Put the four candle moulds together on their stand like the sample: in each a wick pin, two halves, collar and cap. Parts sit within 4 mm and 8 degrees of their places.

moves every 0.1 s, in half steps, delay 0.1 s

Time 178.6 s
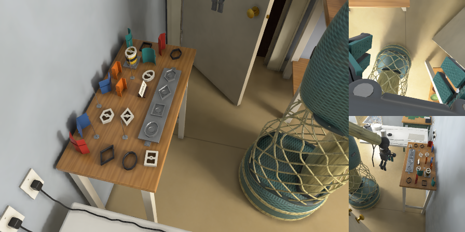C554 R558676532500600500550500587112e657552552

hold
B502500503
B507500512
B514500525
R494502497 B521501538
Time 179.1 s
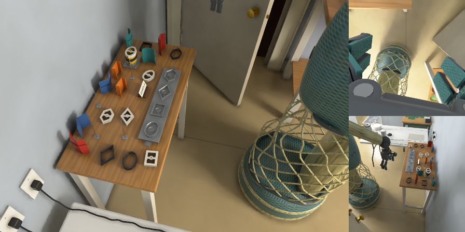C554 R555675530500600500548500588112e654552552

B527501549
B532502557
R499500499 B537502565
B540503571
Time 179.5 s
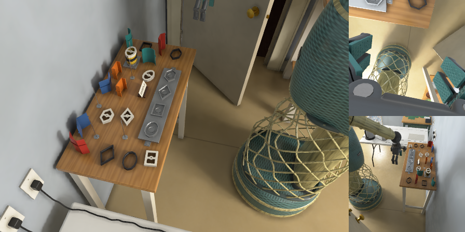C554 R532676513500600500534500594112e630552550

R497502497 B542503575
B544503576
B544503576
B542503574
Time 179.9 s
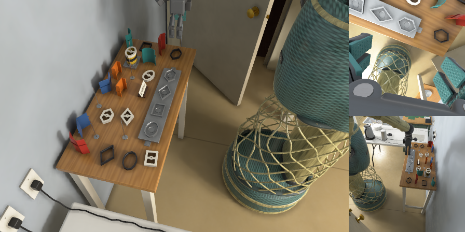C554 R504676483500600500512500599112e592552541

B539503569
R501498499 B535502562
B530502553
B525502543
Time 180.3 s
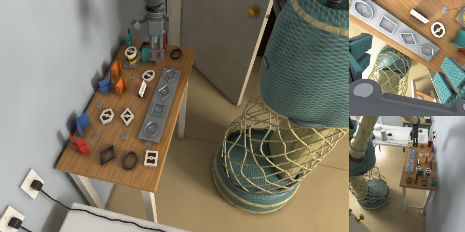C554 R485676451500600500492500600112e558552525

R503498503 B519501532
B511501519
hold
R504496504
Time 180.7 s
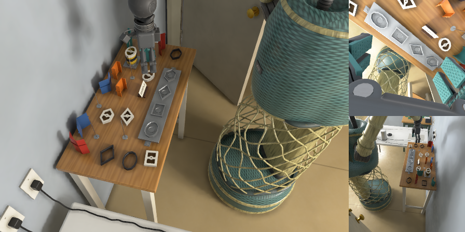C554 R479676437500600500484500599112e544552516

hold
hold
R497502497 B500500500
R494498494500502500500
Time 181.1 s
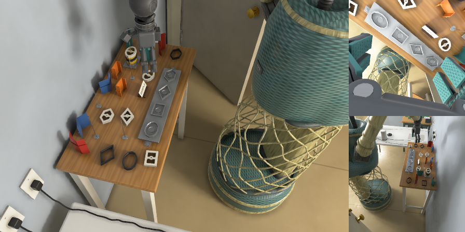C554 R480676438500600500484500599112e544552516

R486498489500506500500
R466500477500512500500
R448502465500518500460
R432502452500524500460
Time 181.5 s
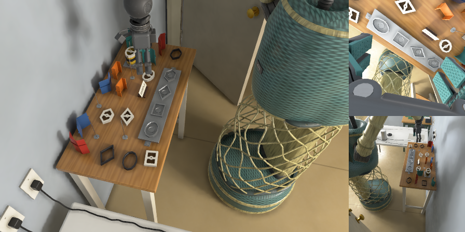C554 R474675435500600500490500600112e542553512

R421500443500528500460e459530434
R411500439500530500460e455536429
R405502436500532503460e455542424
R407510435500534503473e455550421
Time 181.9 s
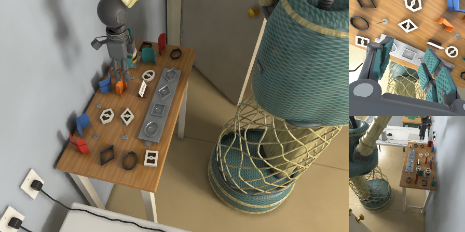C554 R457676423501600500511500599051e533559498

R408522433500534503500e451558419
R407546435499532501500
R408568439499532501500
R418588446499528501500
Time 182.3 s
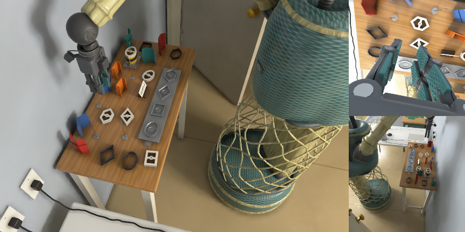C554 R437682409501600500535500594029e522572481

R434596453500524503500
R452592466500518503500
R467578476500512503500
R482554490e479540487
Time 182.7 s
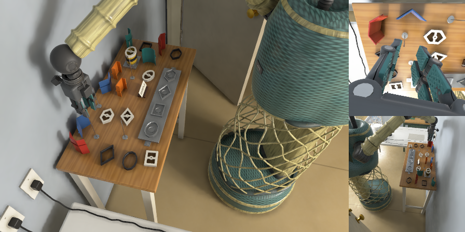C554 R424702400501600501550499587029e511591467

R494534497499502501500
R500514500
hold
hold
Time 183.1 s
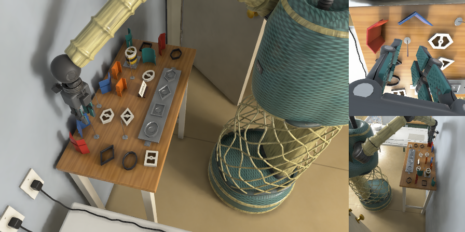C554 R422708399501600500552500586029e507598465

hold
R497518506
R494534511
R494540508
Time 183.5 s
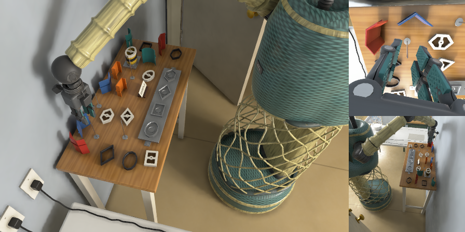C554 R422711400500600500551500586029e507598465

R496532504500502500490
R500524503
R501518501
R500510500
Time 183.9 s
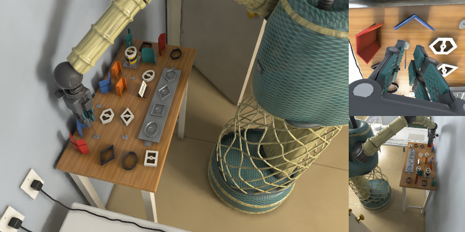C554 R421717401501600500552500585019e505602465

hold
hold
R501498501500500503480
hold
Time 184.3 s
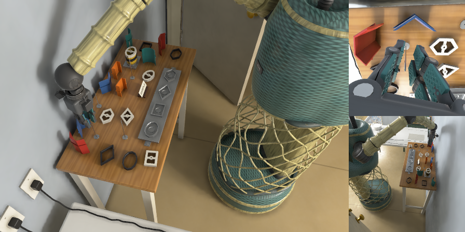C554 R421718401500600500552500585019e505602464

R500500500500500500500
hold
hold
hold
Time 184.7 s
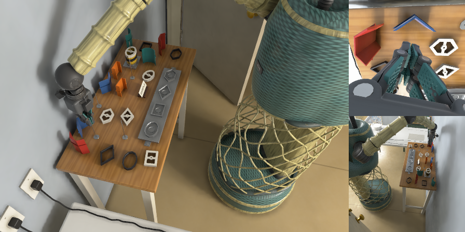C554 R421718401500600500552500585001e505602464

hold
hold
R504488501
R511474506
R527460516
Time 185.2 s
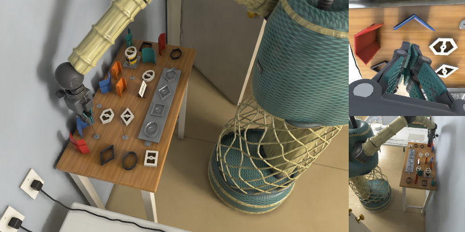C554 R421717401500600500552500585001e506601464

R545456525
R569470538e535428535
R589488550e541426541
R603498558e547424541
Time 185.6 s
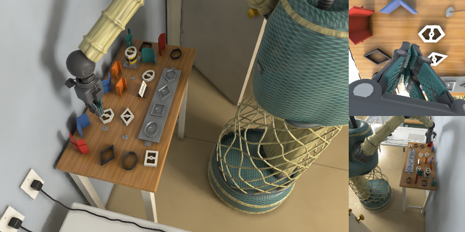C554 R433710408499600500552501585001e512589469

R609498561e551426537
R610498562e552430535
R610500562e552436535
R610500562e552442533
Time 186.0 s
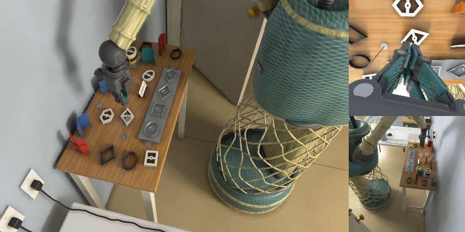C554 R456710420499600499552501585001e523572478

R605500559e552448530
R592500552e545458525
R576500542e537468520
R551504528
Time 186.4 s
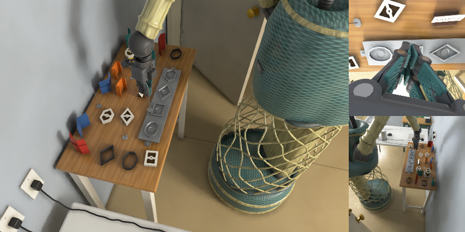C554 R477710432499600499552501585001e534561484

R531506517
R513504507
hold
R500500500
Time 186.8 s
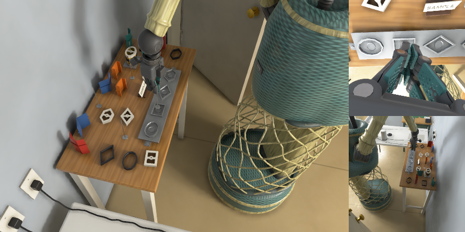C554 R483710436500600500552500585001e538558485

hold
R501500499
R504504496
R507510493
R506512494
R501512496
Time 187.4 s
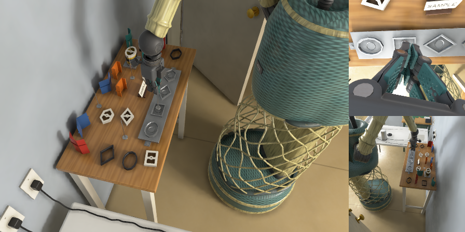C554 R484711435500600500552500585001e538558484

R499510499
R499510499
R500506500
R500504500
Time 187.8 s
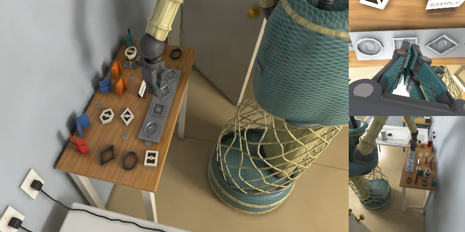C554 R484714434500600500552500585001e537559483

R500502500
hold
hold
R501500499500500500510
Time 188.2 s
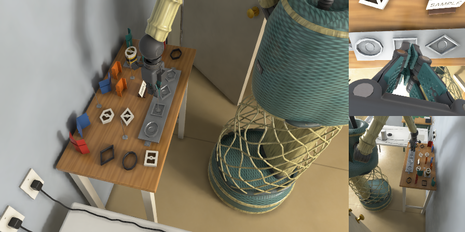C554 R484715434500600500552500585001e536560482

R501500499500500500509
hold
hold
hold
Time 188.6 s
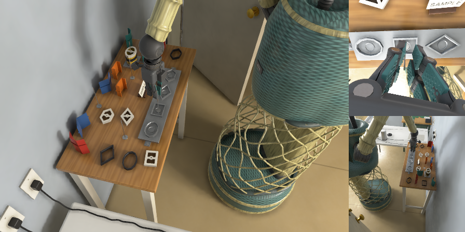C554 R484715434500600500552500585015e536560482

hold
R500486500
R500472500
R501458501
R499454501
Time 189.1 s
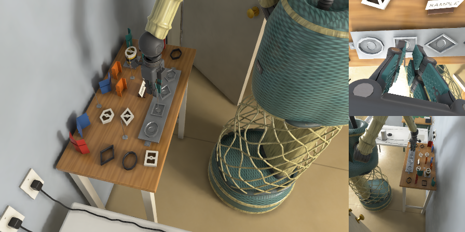C554 R484711434500600500552500585015e538558484

R486466503500506500500
R469486503500514500500e493504507
R443500506501526499500e477516497
R419504510500538500515
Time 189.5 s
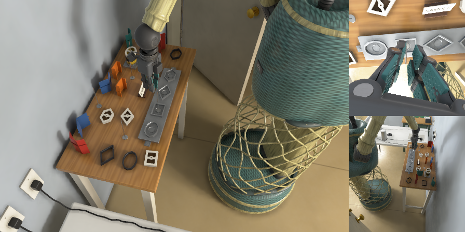C554 R480705435500600500558500581015e540556486

R398504514500548500500
R384504514500554500500
R377504515500558500500e452546475
R376506517501558501500e449550475
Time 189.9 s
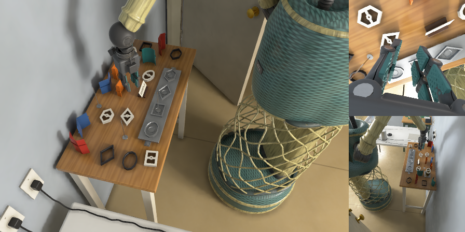C554 R457706438501600500584499555030e532563482

R376506517500558503500
R380504515500556503500
R397504513500548503500
R415504511500540503500
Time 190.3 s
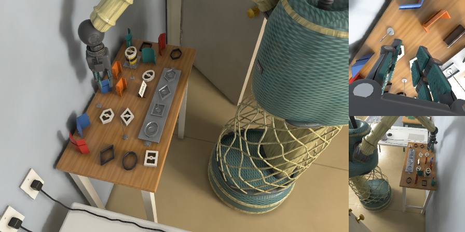C554 R431707442501600500599499516030e521574477

R442502507500528503500
R466500503501516501500
R484500501
R496500499500502503500
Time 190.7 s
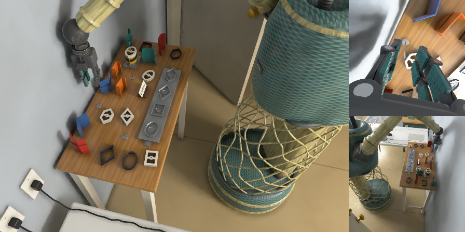C554 R420708444501600500600499498030e515582473

R500500500
R501498501500500500500
R500498500
hold
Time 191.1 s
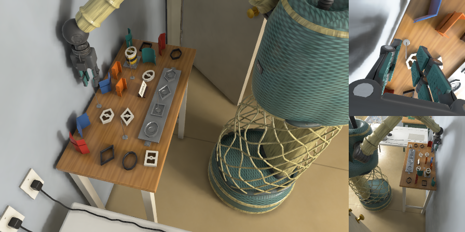C554 R420707444500600500600500498030e515583473

R501504499
R503516500
R506532500
R504538499
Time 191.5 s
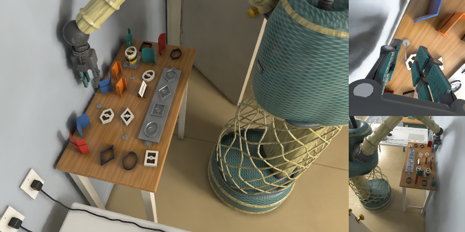C554 R420710444500600500600500498030e515583473

R503534500500500500489e487516504
R503526500
R501518501
R500510500
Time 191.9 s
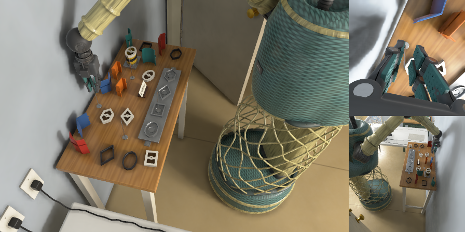C554 R420717444500600500600500498019e512586473

hold
hold
R501498499500500500481
hold
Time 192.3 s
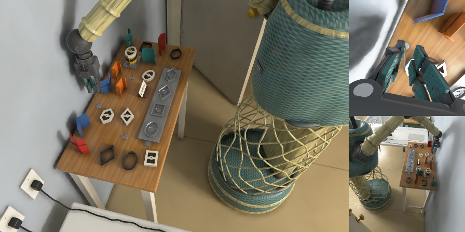C554 R420717444500600500600500498018e512587473

hold
R500500500
hold
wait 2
R504488499
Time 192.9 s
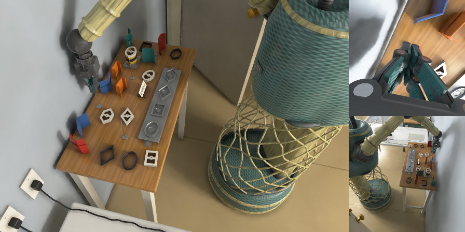C554 R420717443500600500600500498001e512587473

R510474496
R525460486
R547458476
R569470465
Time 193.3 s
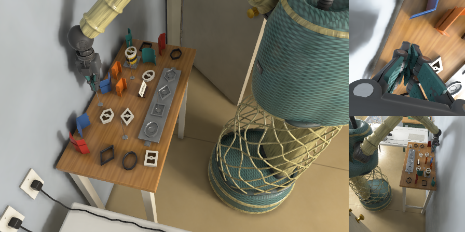C554 R424712441500600500600500498001e515583472

R588488455
R600498448
R608500444e559458466
R610498444e555460479
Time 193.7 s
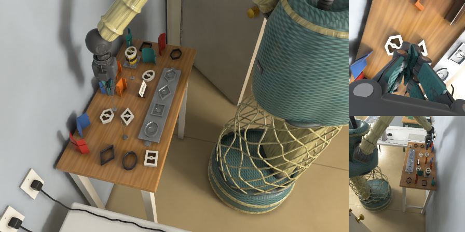C554 R443709431500600500600500498001e527574465

R610498444e548464492
R608500446e538468504
R605500446e534472503
R591500452e525478506
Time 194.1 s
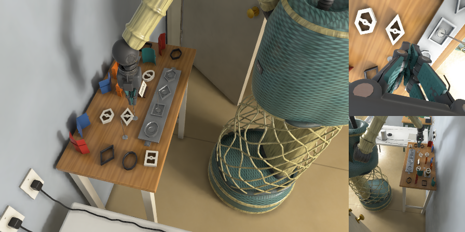C554 R467709419500600501600500498001e538566462

R574500460e518484504
R551504475e508492506
R530506484e500498506
R513504493e497500506
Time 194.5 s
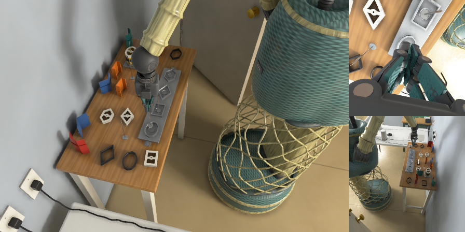C554 R481710412500600500600500498001e543562462

Re497500503
R500500500
hold
hold
R499506496
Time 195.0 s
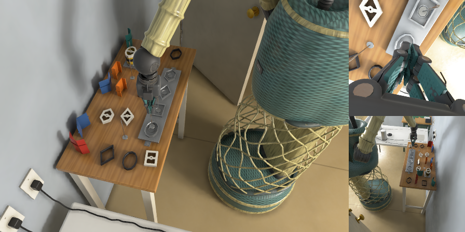C554 R482710411500600500600500498001e543562462

R497512492
R497514492e487510496
R499514496e483510506
R500512500e483508511
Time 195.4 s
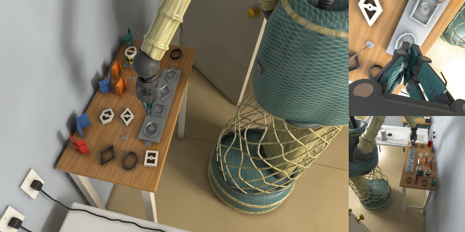C554 R481712410500600500600500498001e541563461

R499508501e484506513
R500504500e490504507
R501504499e496502501
R501504499e499502499
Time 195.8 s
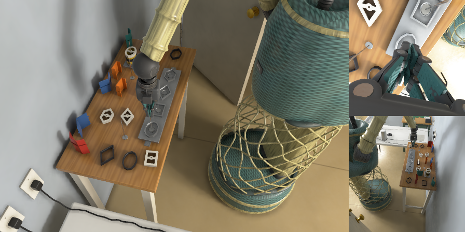C554 R481714410500600500600500498001e538565463

hold
hold
R500498500
R500492500
